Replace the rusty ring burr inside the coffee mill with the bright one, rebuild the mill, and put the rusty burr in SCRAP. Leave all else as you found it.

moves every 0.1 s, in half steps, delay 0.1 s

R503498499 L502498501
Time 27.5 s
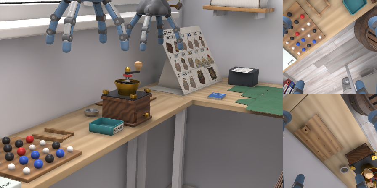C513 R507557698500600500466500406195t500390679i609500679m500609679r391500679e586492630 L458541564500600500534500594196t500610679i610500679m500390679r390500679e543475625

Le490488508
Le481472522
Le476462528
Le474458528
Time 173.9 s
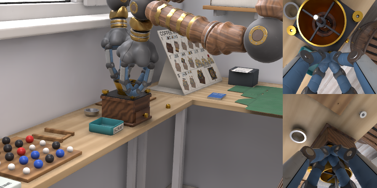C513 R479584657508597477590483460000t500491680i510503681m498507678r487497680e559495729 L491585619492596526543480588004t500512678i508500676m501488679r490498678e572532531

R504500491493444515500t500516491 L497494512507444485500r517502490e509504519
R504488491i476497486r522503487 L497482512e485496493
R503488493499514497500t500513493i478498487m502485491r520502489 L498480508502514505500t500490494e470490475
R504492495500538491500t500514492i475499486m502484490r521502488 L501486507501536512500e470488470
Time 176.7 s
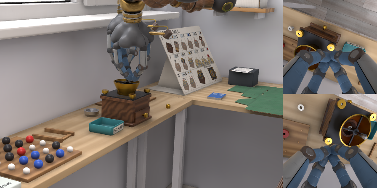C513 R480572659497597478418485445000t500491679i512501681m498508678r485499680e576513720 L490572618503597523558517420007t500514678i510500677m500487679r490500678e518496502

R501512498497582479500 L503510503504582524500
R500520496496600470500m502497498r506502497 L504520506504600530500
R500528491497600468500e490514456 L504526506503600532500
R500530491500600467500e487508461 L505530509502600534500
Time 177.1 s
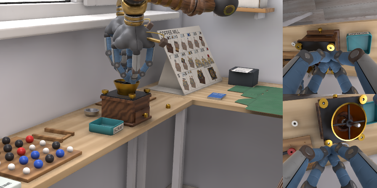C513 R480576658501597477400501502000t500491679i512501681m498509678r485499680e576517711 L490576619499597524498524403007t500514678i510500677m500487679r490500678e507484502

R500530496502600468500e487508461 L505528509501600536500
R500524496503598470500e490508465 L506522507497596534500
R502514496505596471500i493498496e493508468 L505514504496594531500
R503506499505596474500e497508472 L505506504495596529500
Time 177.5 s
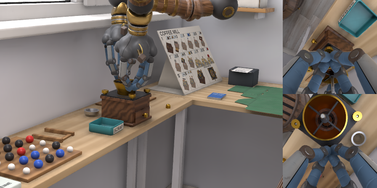C513 R479582656508597475440524576000t500491679i512501681m498509678r486499680e575519703 L490582621492596527421510440007t500514678i510500677m500487679r490500678e494469508

R503502499506596477500 L504500502494596528500
R502498501508596477500 L502498501492594527500
R504498500509596476500t500503498m501497498 L502498501490594526500
R504508502506570483500 L502508501493568519500e467452557
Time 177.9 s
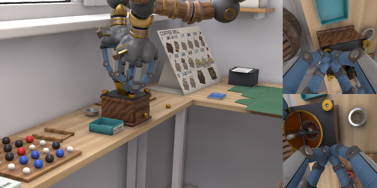C513 R479583656508597475503525597000t500491679i512501681m498509678r486499680e576522696 L490583621491596527400491501007t500514678i510500677m500487679r490500678e481450522

R504522502503530493500 L502524501497528507500e499512513
R503520499499480506500 L504524500502480492500e524556472
R505518498494432517500i495500497r506501497e493492521 L498516499507434481500
R503516497493408521500e490490526 L499516502507408475500
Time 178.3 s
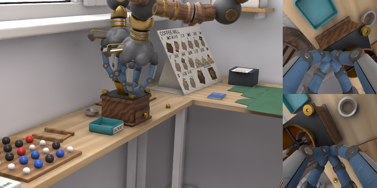C513 R479584657506597475502525597000t500491679i511501679m498509678r486499680e576521697 L490585620492596527400492501005t500515679i509502676m499491676r489502678e485457517

R503516497494402523500e490488526 L499514502508402473500m501501500r504499498
R503510497493402525500i494500498 L501514503508402473500i501497501
R503510497492402523500t500503498i495500498m502499500r506502497 L502514505506402472500m501501500
R503510499492402523500i495500497 L502512505506400472500i502498501r503499498
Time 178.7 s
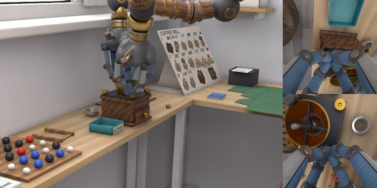C513 R480585656507597476433523570000t500490679i512501680m497506676r486496679e575519703 L490585620492596527426513434005t500515679i508502675m499490677r489502678e500478505

R500510500493402525500t500503497e488484530 L505512504508400473500t500493496i498498499m501506497r508499495
R500510500492400527500i494500498r505504498e487482534 L505512504508402473500t500494497i499498500m500505497r507499496
R500510500490400526500r505505498e488482530 L504512506508402473500m501505498
R499510497491402524500e487480527 L506510507508402473500m501506498
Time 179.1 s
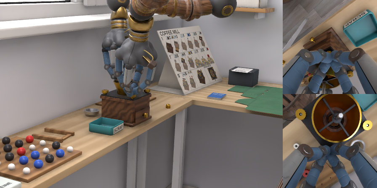C513 R480585657507597476400508504000t500489678i513501681m498506676r486495679e572515709 L490585620492596527494526404005t500514678i507502674m500489677r489502678e520497502

R502510496491402524500i493500497m501501500r504506498e486480526 L506510507509402471500r507499497
R502510496490402526500e487480527 L503512508509400471500i499498501
R503510495491404524500r503506499e488480525 L505512509508404473500t500494498i498498501m500507497r507499497
R503510495492412523500t500506497i491500495m501497499r506505498e485482522 L507510510506412477500
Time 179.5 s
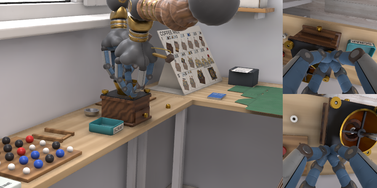C513 R479585657507597476418492443000t500489678i512501681m498507676r486495678e569511716 L490585619492596527557527422006t500515678i508502675m501489679r490501677e540514507

R503510495491418520500t500511495i483499491m502490495r514505494e487482518 L506512511506418477500e565550541
R503510495492414523500t500515493i477499487m502484492r520504490e487480518 L504512511509414476500e561544544
R503512495491406524500t500515493i477499487m502484491r520504489e486478520 L503512512510406474500
R502512492491402524500t500515493i477499487r521503489e484478519 L505512513511402472500t500493496i496499497m499510494r507500496
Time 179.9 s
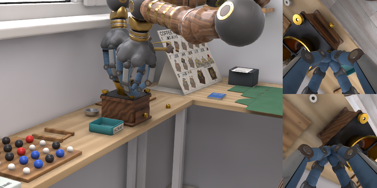C513 R480585657507597476482478404000t500491678i511501681m498507677r487497679e566506721 L490585619491596526598513484007t500514679i509501677m501488680r491500677e555524516

R502512492491402524500m502484490e483478517 L504512515511402472500t500492496i494499497m499511494r509500496
R502512490489402524500i476499486r521503488e485478517 L502512514511402472500t500491495i493499496m499512492r510500495
R502514490488400525500t500515492m502483490e486478516 L500512513510402474500t500491495i492499496m500513492r511500495
R504514491490402526500r522502487e487478514 L500512515510404474500t500490495i491499495m500514492r513500494
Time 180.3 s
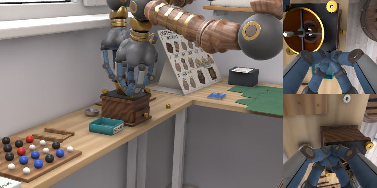C513 R479584658508597476547475415000t500492679i511502681m498507677r487498680e562499726 L491585619492596526588495548006t500513679i508501676m501488679r490500677e569531528

R504512491491406524500i476498486e488480512 L498510514510406474500t500490494i490499494m500516491r514500493
R502512490492410523500e487482509 L496508514510410474500t500489494i490499494m500517490r515500492e518510533
R502502490492436516500t500516491i475498486m503482489 L497498512508436484500t500489493i488499493m500518489r516500490e498504508
R504490491 L498484510505474494500t500488493i488500493m500519489r518500490e486498491
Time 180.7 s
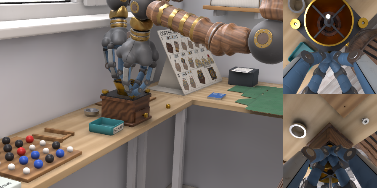C513 R479584658508597476592484465000t500492680i511503681m498507678r487498680e559494729 L491585619493596526537479590005t500512678i507500676m499488679r489500678e573533534

R504488491498508499500m502482489 L498480510503508503500r518501489e472490476
R505490494501534494500 L499484506501534512500m501520488e468486470
R508492493501546489500 L502490505500546513500
R507496494501548487500t500515491i476498484r522502487 L503492503500548513500t500493496i494501496m501515491r513501492
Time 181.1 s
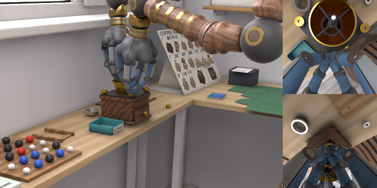C513 R479582656507597475585481450000t500492680i510502682m498507678r487498680e561496729 L490583620492596526553482583005t500511678i507499675m499486680r490499678e567531528

R504498502504556486500r523502487 L503494503497556516500t500499499i502500501m501507496r503500498
R503494503505572485500 L501494498493572519500t500499499m500505497
R503490503507586481500t500513493i479498487m502484492r520502489e516520490 L500488496493586519500i502499501
R502484505507592481500t500506496i489498493m501494497r510503494e519520491 L498482495496590518500
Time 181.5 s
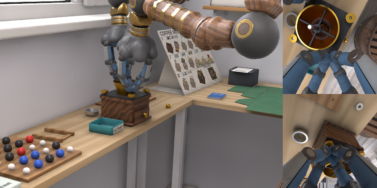C513 R480581657506597475551476418000t500492680i511502682m498507678r487498680e565500727 L490581621493596526586493551007t500513679i509500676m500487680r490500678e556525519

R505478504506592483500t500505497i491497494m501496498r508503496e525526489 L499476493495592515500
R506474505505592485500t500505497r508503496e528528487 L500474491495592515500
R506474507504594486500t500505497r508503496e530530483 L499472493497592516500
R506476507502594486500i490497495m502496497e528530478 L501474494498594514500
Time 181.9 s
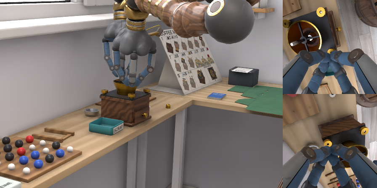C513 R480576658501597476481477405000t500491680i512502681m498508679r486498681e572507725 L490576619498597524598506482007t500513679i510499677m500487680r490500678e537513508

R504480506501596483500e522532471 L500480496499596517500
R503486503499594482500i491498495r508502495e518530466 L500486496501594518500
R504494502499562488500 L501492498501562512500
L503496499501522503500
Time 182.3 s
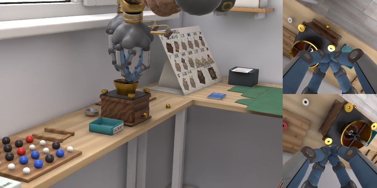C513 R480572659497597478422484440000t500492680i512502681m498509678r486499681e577514719 L489572618502597523562516423007t500513679i510499677m500487680r490500678e521499503

R502498501500502500500r507502496
R502498501t500504497
Rm502496498
hold
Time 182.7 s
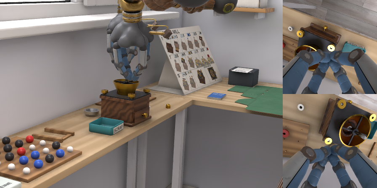C513 R480572659497597478419484443000t500491679i512502681m498509678r486499680e577514718 L490572618503597523559517421007t500513679i510499677m500487680r490500678e521499503

hold
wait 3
R503504499499544488500i492498496 L503504503500544513500
R502512496496588476500 L502512505503588526500
R501522494496600470500e496518456 L502520505504600530500
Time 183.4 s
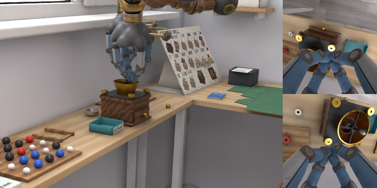C513 R480574658499597477402495483000t500491679i512502681m498509678r486499680e578516714 L489574619501597523518523404007t500513679i510499677m500487680r490500678e515493502

R501528494499600469500m501496498e490512460 L504528506505600533500
R499530493500600467500t500504498r506501497e487510461 L503530508502598534500
R502530492500598467500m501497498e488508464 L503528508502598534500
R502522496503598470500e491508467 L503520508500598533500
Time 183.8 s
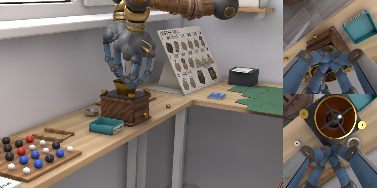C513 R479581657506597475420520556000t500491679i512502681m498509678r486498680e576519705 L489581620494596526441518422007t500513679i510499677m500487680r490500678e503479504

R501514498506598472500i492498495e495508469 L503514503496596531500
R503506499507598475500e497508472 L504506502495596531500
R502502501506596477500 L504500502494594528500
R504500502506594477500i493498496 L502498501493594525500
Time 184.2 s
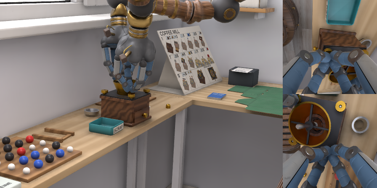C513 R479582656507596475485526595000t500491679i512502681m498509678r486498680e576521698 L489583621492596527401497483007t500513679i510499677m500487680r490500678e489462512

R504500502506592477500 L502498501493592525500
R502510501505562485500t500503497 L502510501494560517500
R503522499 L504526502
R503518499498470508500e495494511 L503522499502470492500m500506497
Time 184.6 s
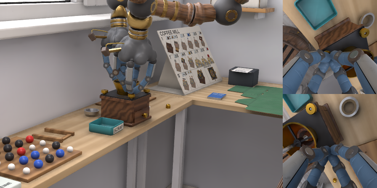C513 R479584657507597475523523595000t500491678i511501680m498508678r486498680e577523694 L490584621493596527403487520005t500514679i510500677m499489677r489501678e481451522

R505514498495428520500t500504498i493499497e494492522 L498518499505428480500
R503512497494408523500i493499498e494492523 L497516501507408475500i500498500
R503512497494402523500t500504498e491490524 L497514501508402473500r504499498
R503512499494402523500i495499497m502498499r506502497e490488526 L499514502508402473500m502501499r503499498
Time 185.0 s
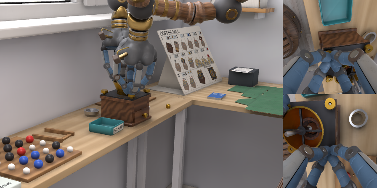C513 R479585657506597476451524583000t500490679i510501680m497507677r485497680e576521699 L489585620493596528413508451005t500514679i509501676m499490677r489502678e493468510

R503512499494402523500i495500496e490488526 L501514503505402474500t500495498i499498500m502504499r506499497
R503510499493402525500t500504498r505503497e488488525 L502514505506402472500t500491495i492498496m501511494r513498493
R501510498491402524500t500504497i495500496m502500500e490486526 L502512505508402473500t500487493i488499494m501516491r518499490
R501510498491404524500m502501500e488484525 L503512503508402473500
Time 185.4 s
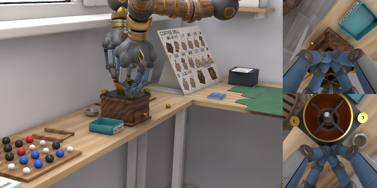C513 R480585657507597476407515535000t500490679i512501680m497506675r485495679e574518705 L489585620492596527462522410004t500513679i508501674m499490677r490502678e510488503

R501510498493404525500i493500498e487482527 L505512504506402472500
R500510496493402525500t500504498i493500498e487482527 L506512507506402472500i488499494m501517490r517498489
R502510496491402524500r504505498e487482527 L506512507508402473500t500491495i492499497m501513493r513499492
R502510496491402524500t500505498i491499496m501498500r506505498e487482527 L505512509508404473500t500495497i498499500m501507497r507499496
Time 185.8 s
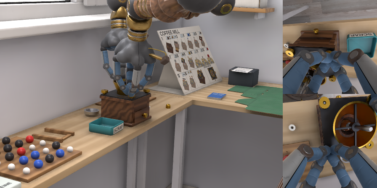C513 R479585657507597476411495455000t500489678i512501681m498507676r486495678e571514712 L489585619492596526545527415004t500513679i507502675m499489678r491501678e530506504

R503510495491402524500t500511495i483499492m502490496r514505494e488480525 L507512510508404473500
R503510495490402526500t500515492i477499487m502484491r520505489e488478525 L507512510508402473500t500494497
R501512494490402526500t500515492i477499487r521504489e486478525 L506512511508402473500t500493497i496499498m501510495r508499496
R501512494491404524500t500515492i477499487r521504488e485478524 L506512511510402474500t500492496i495499497m501511494r509499495
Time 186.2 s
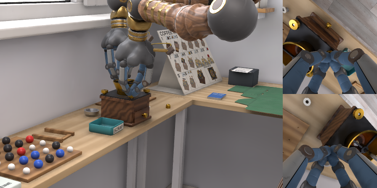C513 R480584657507597476467480408000t500491679i510501681m497506676r486496679e569509718 L489585619492596526594516470006t500514679i508501676m500488679r491501677e549520513

R501512494491404524500m503484491r521504488e485478522 L505512513511404472500t500491496i493499496m500512493r510499495
R502512492490402526500t500515492i477499486r522503488e486478520 L502512514511404472500t500491495i492499495m500513492r511499494
R502514492490402526500i476499486 L502512514509402471500i492499496
R502514492491402524500t500515492 L502512514508402473500t500490494i491499495m501514492r512499493
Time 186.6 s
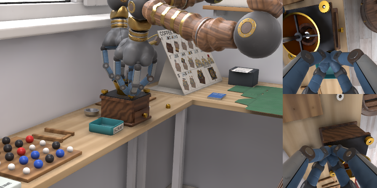C513 R480584658507597476541475412000t500491679i510502681m497506677r487497680e565503724 L490585619493596526591496542005t500513679i508501676m499489679r490501677e565529525

R502514490491402524500i476498486 L500512513510404474500i490499495m501515491r514499493
R502514490491404524500m503483490r522503487 L499510513510404474500t500489494i489499494m501516491r515499492
R502512490491406524500t500516492m503482490r523503487e486478516 L499508513510406474500t500488493i488499493m501517490r517499491
R502504490491428520500e491480515 L497500512509428480500i488499492m501518489r518499490e513508524
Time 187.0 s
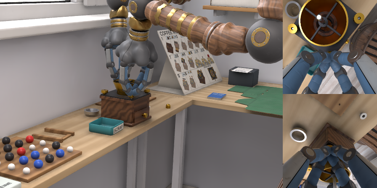C513 R479584658508597476588482455000t500491680i510503681m497507678r487497680e561497728 L490585619493596526547481586005t500513679i507500676m499489678r489501678e573533534

R502492490495466511500t500516491 L497486512504466491500t500488493e492500503
R504488491499512497500i475497485 L498480510502512505500e478494485
R505490494502558486500 L501484507499558517500r519500488
R506490492503586479500 L503488503498584523500t500490494i490501494m502519489r518500489
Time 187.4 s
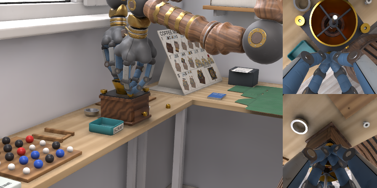C513 R479582657507597476579479442000t500492680i511502682m498507678r487497681e562497729 L489583620493596526561484578005t500512678i507499675m498487679r489500679e569532531

R506490496505592480500t500512492i480498487m502486491r519503489 L501486503497592525500t500496498i499501500m502510495r508500496
R506490505507592481500 L500484500494592522500t500499499i502500501m501505497r503500498
R506486507507592481500t500513492i479498486m503485490r520503488e523524489 L500482496493592519500i502499501
R504478506506594483500t500515491i476498485m503482489r523503486e523522489 L499478493494592517500
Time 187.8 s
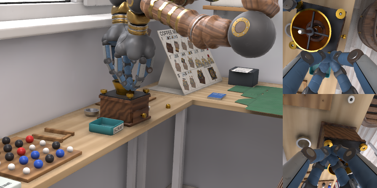C513 R480579657504597476526475407000t500492680i511502682m498507678r487497681e567504725 L490580620495597525596498527007t500514679i509500676m499487679r489501679e555525520

R504474506505594485500t500514493i479498487m502485491r520503488e526526486 L497474492495594515500
R506474507502594486500t500507496i489498493m503495497r510503494e529530480 L499472493497596516500r504499498
R504476506502596486500t500505497i491498495m503497498r508503496e527532475 L499474493500596515500
R505480504501600483500i491497495m504497498e521532468 L501480494499598517500
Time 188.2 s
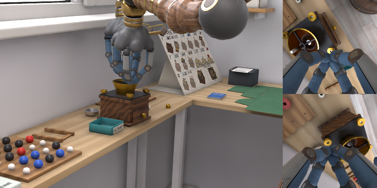C513 R480573659498597477445480419000t500491680i512502682m498508678r486498681e575511722 L489573618501597523583511446007t500514679i509500677m499487679r489501679e536512509

R505486504498596481500e519530465 L502484496501596518500
R503492503499562488500 L501490498502562510500
Rt500505497 L501498498501520503500
R503500499500502500500m503496498r508503496
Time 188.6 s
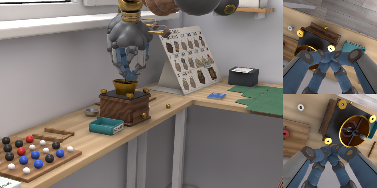C513 R480572659496597478418484445000t500491680i512502682m498508678r486498681e578515716 L489572618503597522557517419007t500514679i509499677m499487679r489501679e524503505

Ri491497495
L504498502
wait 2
Rm502496498 L504498502
Ri491497495
R504498502r507503496
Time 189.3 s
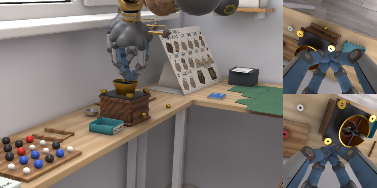C513 R480572659496597478418484445000t500491680i512501681m498508678r486498681e578515716 L489572618503597523557517420007t500514679i509499677m499487679r489501679e525503505

Li501500500m500505497
Li501500500r505499498
Rt500504497i492497495m502497498
Li500499500
hold
Rm503497498
Rr507502496
hold
R502502501500516496500m502497498 L502502501500518504500
R501506498498556486500 L504508502504558515500
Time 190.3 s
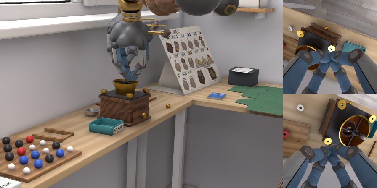C513 R480572659497597478415485449000t500491679i512501681m498508678r486498680e578516716 L489572618503597522553517417007t500513679i510499676m499487679r490501679e523502505

R500514496496588476500 L503514503505588527500
R501524494496598470500e494514460 L499522506505596531500
R501530494497598468500e490508465 L500528509503596532500
R500530496499598469500i493498496r506503497e487508465 L500528509502596534500
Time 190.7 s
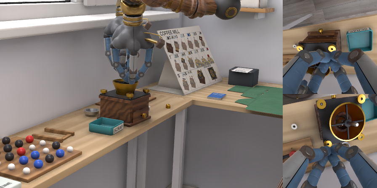C513 R480576658501597477400503509000t500491679i512501681m498508678r486498680e578519707 L489576619499597524491524403007t500513679i510499676m499487679r490500679e512490502

R501528494501596470500e489506466 L501526507502596534500
R502520496503596470500e492506470 L502520505500596533500
R503510499504598473500e495506473 L503510503497596530500
R503504499505596476500 L504502502495594529500
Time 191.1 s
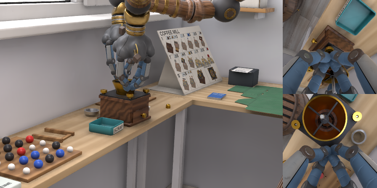C513 R479582657506597475437523574000t500491679i512501681m498509678r486499680e577521700 L488582621494596527423512438007t500513679i510499676m499487679r490500679e498475506

R502500501506594477500 L502498501494594528500
R504498502506594477500t500503497 L502498501493594525500
R504502500506584478500 L502502501494582522500
R502514501503548488500t500503498 L504516502496548514500
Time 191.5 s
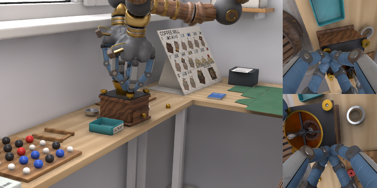C513 R479582657506597475507525597000t500491678i512501681m498509678r486499680e578523694 L488582621493596527400492505007t500513679i510499676m499487679r490500679e485456516

R503524499500504500500m501497498 L504526502499506502500
R504516502499456513500e494494517 L503518499503456488500m500505498
R504512500497420521500t500504498i493499498r506502497 L498514499506418478500
R503512499494406523500i494499497m502498499 L498514499506404472500m501502500r504499497
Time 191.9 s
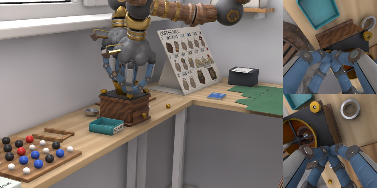C513 R479584657505597475488525596000t500491679i511501680m498508677r485498680e577522696 L489585621493596527401497487004t500514679i509501676m498490677r490502679e490465512

R503510499494402523500t500503498i495499497 L499512502506402472500i500498501
R503510499494402523500e489488528 L501512503505402474500t500496498i500499500m501503499r505498497
R503510499495404524500r505503497e488486530 L503512503505402474500t500491495i493499497m501509495r512498493
R500510500495404526500i494500497m502500500e491486529 L503512503506404472500t500487493i487499493m502516491r519498489
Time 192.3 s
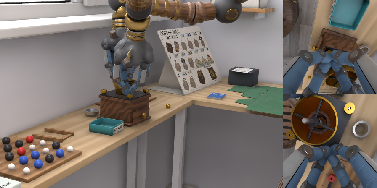C513 R480585657506597476423520561000t500490679i512500680m498506676r486495679e576520701 L488585620493596527436517425005t500514679i508501675m498489677r489502679e506484504

R500510500493402525500i493500498 L503512503506404472500
R498510499493402525500r504505498 L505512504506402472500
R499510497493402525500m502500500 L506512505506402472500m501517490
R499510497492402527500m502500500r504506498e490484531 L507512508509402471500m502518490
